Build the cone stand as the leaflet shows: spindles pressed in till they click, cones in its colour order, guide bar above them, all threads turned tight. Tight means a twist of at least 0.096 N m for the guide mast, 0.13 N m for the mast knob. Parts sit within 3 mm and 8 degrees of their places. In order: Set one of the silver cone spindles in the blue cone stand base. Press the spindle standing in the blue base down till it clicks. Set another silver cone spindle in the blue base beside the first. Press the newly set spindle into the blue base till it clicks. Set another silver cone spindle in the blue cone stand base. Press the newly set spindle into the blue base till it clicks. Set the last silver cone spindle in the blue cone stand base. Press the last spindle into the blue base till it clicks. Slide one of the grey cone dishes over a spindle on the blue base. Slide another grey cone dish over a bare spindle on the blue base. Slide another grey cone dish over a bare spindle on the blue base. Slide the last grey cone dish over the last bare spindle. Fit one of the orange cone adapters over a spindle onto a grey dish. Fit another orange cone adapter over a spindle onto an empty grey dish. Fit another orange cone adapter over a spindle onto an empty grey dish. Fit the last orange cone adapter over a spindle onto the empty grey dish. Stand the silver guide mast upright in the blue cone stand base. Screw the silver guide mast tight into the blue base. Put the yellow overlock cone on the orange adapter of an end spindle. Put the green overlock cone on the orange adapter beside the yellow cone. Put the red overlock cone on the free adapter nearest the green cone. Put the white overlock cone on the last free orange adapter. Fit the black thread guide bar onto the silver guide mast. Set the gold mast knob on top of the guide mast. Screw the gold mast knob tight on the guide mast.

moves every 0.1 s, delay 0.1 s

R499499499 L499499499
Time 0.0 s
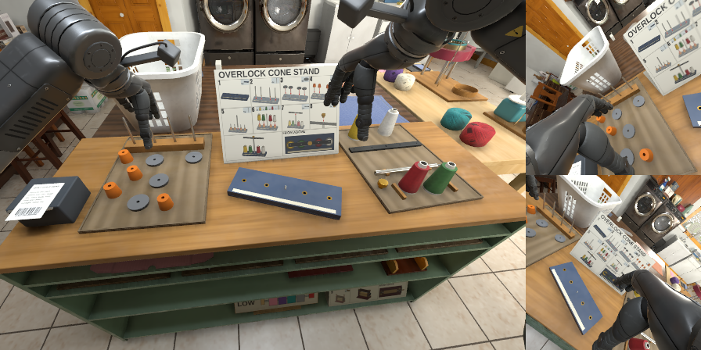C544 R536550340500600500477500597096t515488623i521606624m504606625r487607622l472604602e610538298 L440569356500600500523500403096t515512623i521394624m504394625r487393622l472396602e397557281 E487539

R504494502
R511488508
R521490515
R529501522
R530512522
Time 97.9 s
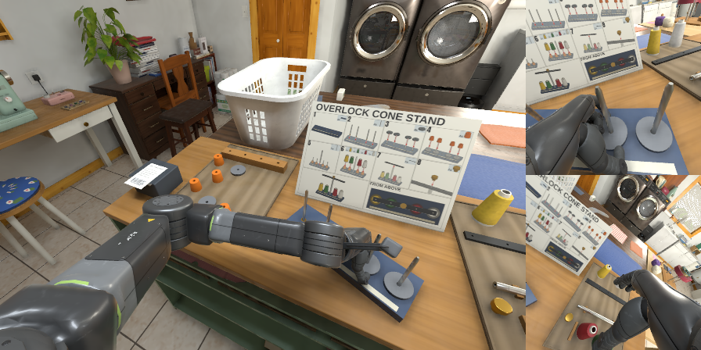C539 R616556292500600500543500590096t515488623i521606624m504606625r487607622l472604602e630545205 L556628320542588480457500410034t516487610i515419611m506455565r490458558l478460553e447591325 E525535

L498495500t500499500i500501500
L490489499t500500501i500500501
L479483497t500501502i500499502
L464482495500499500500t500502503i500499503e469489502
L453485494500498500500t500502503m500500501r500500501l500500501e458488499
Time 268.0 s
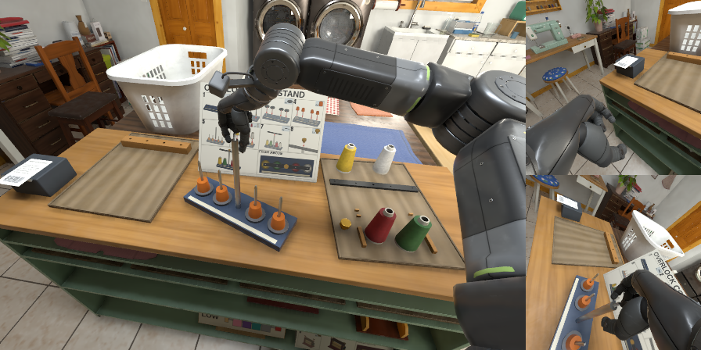C541 R487569360498600498433501574027t515518625i515576625m506543576r490541565l479539560e580533322 L369601292529588537579500438026t515481624i515425626m507457574r490459566l479461560e371555179 E478536

R543495523499510502500m500501499e526505490
R547504526498512503500e527511490
R547509527498514503500m500501499e526510489
R546511526498514502500e524511489
R546512525499515502500e522510489
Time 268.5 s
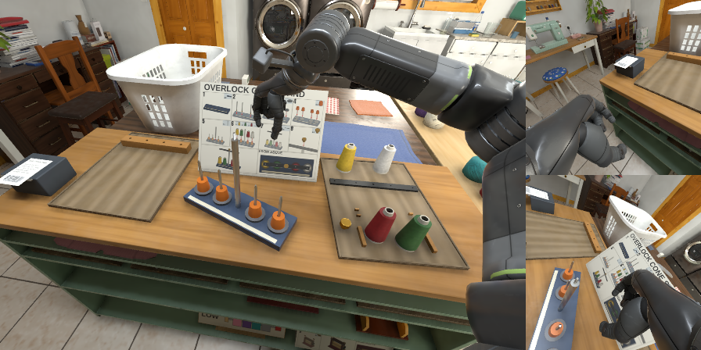C541 R506568371494600495447501585032t515515625i515579625m506544575r490540566l479539560e591536318 L369601292529588537579500438026t515481624i515425626m507457574r490459566l479461560e370555179 E478536

R546514524499516503500e520512490
R545513524499516504500e519511489
R545514524499516504500e516509490
R545515525499517503500e514508491
R545516524499517503500
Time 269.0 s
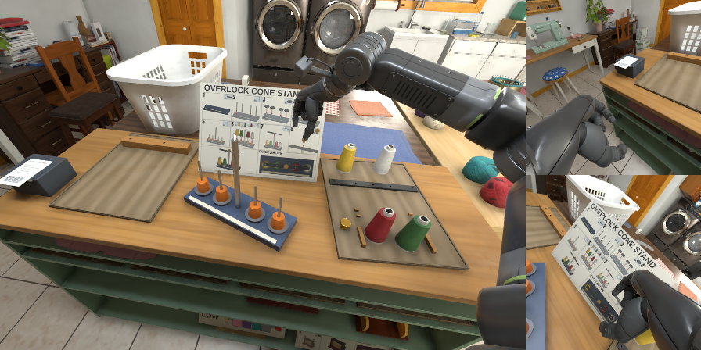C541 R531576386486599496476501597032t515515625i515579625m506544574r490540566l479539560e602542311 L369601292529588537579500438026t515481624i515425626m507457574r490459566l479461560e370555179 E478536

R544516524500517503500
R545517524500517504500
R544517524500516504500
R543518523501515503500
R543519523501515502500e503505498
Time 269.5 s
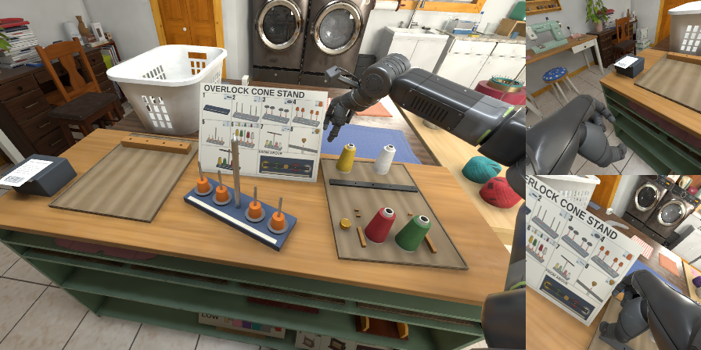C541 R554586399479598500506502600032t515515625i515579625m506544574r490540566l479539560e607548308 L368601292529588537579500438026t515481624i515425626m507457574r490459566l479461560e370555180 E478536

R543519522501514503500e502504499
R540519522501513503500e499504501
R537520520501511502500
R528518516501508501500
R520517510501506501500
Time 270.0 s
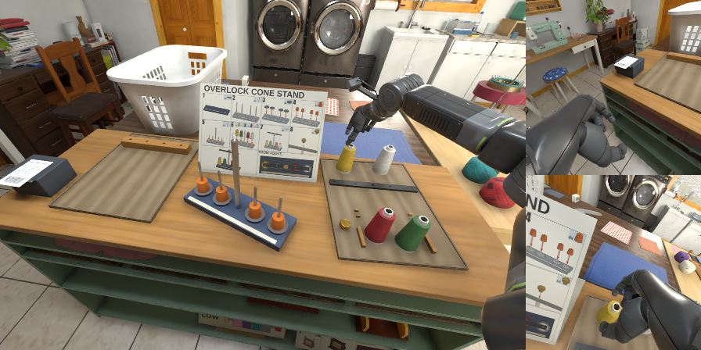C541 R575597411475597506528501596032t515515625i515579625m506544574r490540566l479539560e606551309 L368601292529588537579500438026t515481624i515425626m507457574r490459566l479461560e370555180 E478536

R510509505
hold
hold
hold
hold
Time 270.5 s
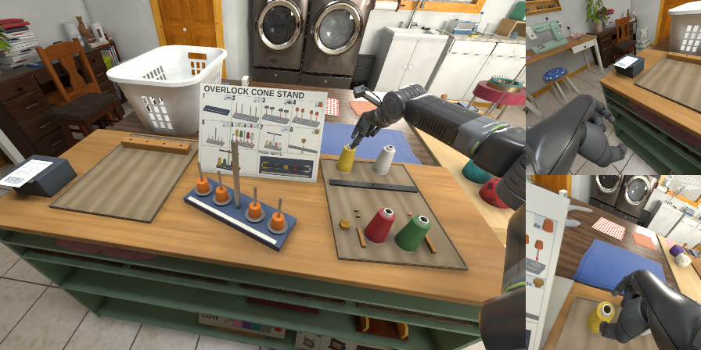C541 R578600413475596508532501595032t515515625i515579625m506544574r490540566l479539560e605552310 L368601292529588537579500438026t515481624i515425626m507457574r490459566l479461560e370555180 E478536

hold
R499499500
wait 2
R499499499
hold
R500500499
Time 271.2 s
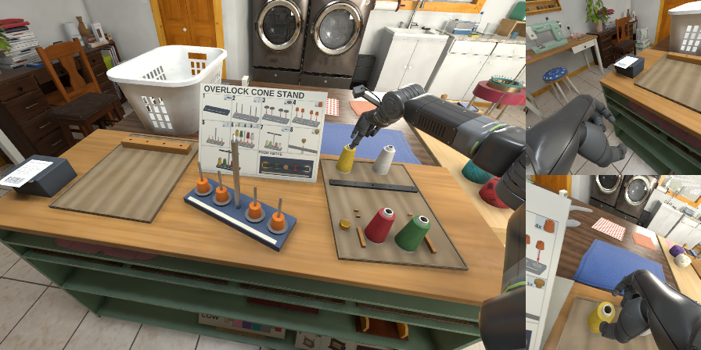C541 R578600413475596508532501595032t515515625i515579625m506544574r490540566l479539560e605552310 L368601292529588537579500438026t515481624i515425626m507457574r490459566l479461560e370555180 E478536

R501507500500500499500
R501514501
R500517501
R500516500
R500513499
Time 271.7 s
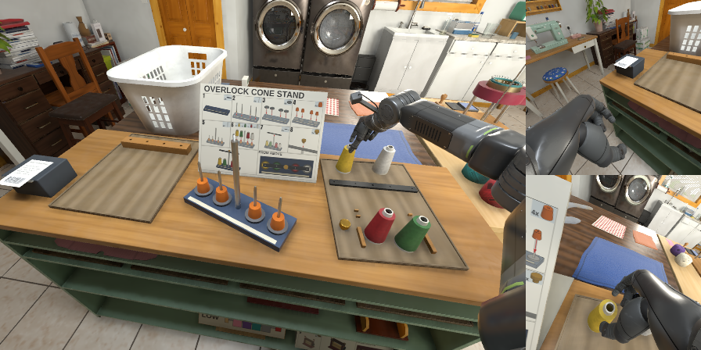C541 R578606413475597508532501595032t515515625i515579625m506544574r490540566l479539560e605554310 L368601292529588537579500438026t515481624i515425626m507457574r490459566l479461560e370555180 E478536

R501509499
R500504499
R500501499
hold
hold
